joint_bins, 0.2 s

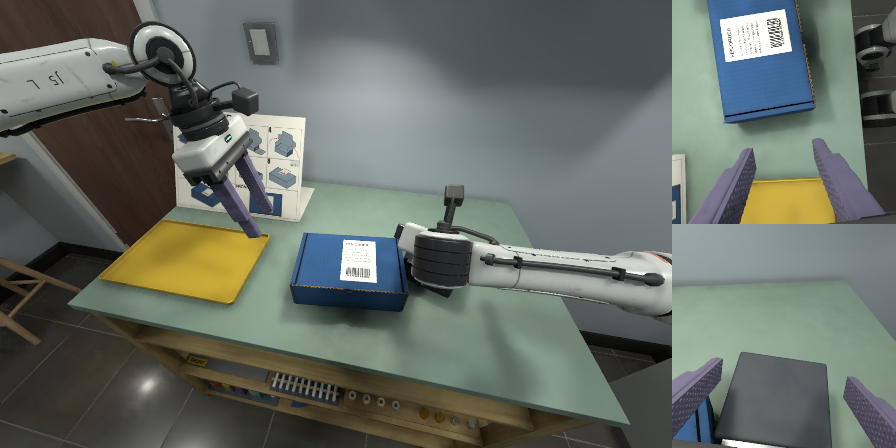R joints 80 29 -93 116 27 -102 -76, 551 -149 937, 74 -28 -60, -36 -93 0, 128. L joints 110 53 -97 99 -68 86 -40, 467 216 1022, 2 -24 -97, -100 -6 -1, 60. Torso joints 343. Base. Head 10 42. Camera 152 15 1319, 73 13 -67, 17 -98 0

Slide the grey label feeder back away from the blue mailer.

120 128 121 116 117 141 130 255 128 129 128 129 128 128 128 120 128 128 128 128 128 128
